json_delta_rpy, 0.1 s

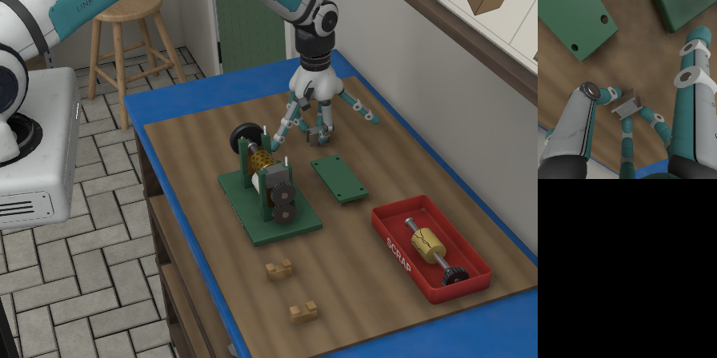R 589 408 37, -1 0 -100, -23 97 0, 41, tips 0 -29 147, 108 -35 134, 17 23 146, -17 23 147, -113 -37 129. Base. Camera 362 -1067 986, 7 81 -58, 99 -12 -6

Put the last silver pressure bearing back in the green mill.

{"arm": {"grip": 0.24, "thumb": {"thumb_x": 0.0, "thumb_y": 1.5, "thumb_z": 0.2}, "index": {"index_x": 0.9, "index_y": 0.2, "index_z": -0.9}, "middle": {"middle_x": -1.1, "middle_y": -1.1, "middle_z": 0.0}, "ring": {"ring_x": 0.9, "ring_y": -2.5, "ring_z": -0.3}}}
